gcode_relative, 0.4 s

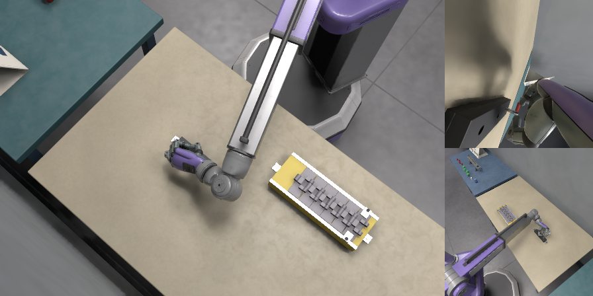R 666 268 48, -35 -82 -46, 92 -39 1, 8, tips 18 28 104, 18 67 105, 6 36 87, -9 31 78, -18 32 70. Base. Camera 801 751 1426, -16 -29 -95, -88 47 1

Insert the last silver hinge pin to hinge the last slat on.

G91 G1 X-5.1 Y-10.6 Z-6.1 A-0.4 B0.5 C0.0 S5.3
M100 (thumb) 0.0 0.7 -1.0
M100 (index) 0.2 -2.4 -0.9
M100 (middle) 0.1 0.0 -1.8
